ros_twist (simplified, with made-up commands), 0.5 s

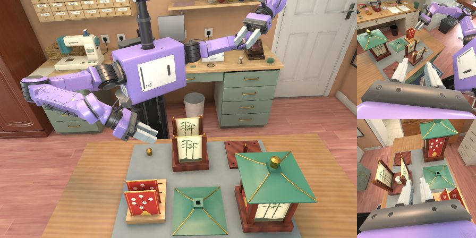R 527 -229 248, 41 69 -60, 87 -49 3, 22. L 439 229 433, 14 -82 -55, -99 -17 0, 44. Base. Camera 1050 -403 733, -70 37 -61, 51 86 -7

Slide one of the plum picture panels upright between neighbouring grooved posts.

right_twist: {linear: {x: 0.082, y: -0.138, z: -0.063}, angular: {x: 0.03, y: -0.06, z: -0.01}}
right_gripper: {position: 0.022}
left_twist: {linear: {x: 0.000, y: 0.000, z: 0.000}, angular: {x: 0.00, y: 0.00, z: 0.00}}
left_gripper: {position: 0.044}
cmd_vel: {linear: {x: 0.000, y: 0.000}, angular: {z: 0.000}}
